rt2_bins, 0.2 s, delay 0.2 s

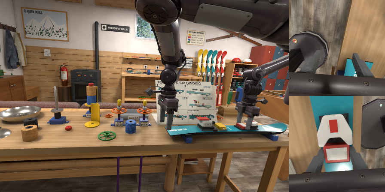R 355 -217 67, 0 0 -100, -94 34 0, 53. L 432 275 123, 0 0 -100, 97 -25 0, 68. Base. Camera -33 642 385, 85 -46 -24, -46 -88 6

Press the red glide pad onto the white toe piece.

0 129 128 126 128 128 128 155 128 128 128 128 128 128 97 128 128 128
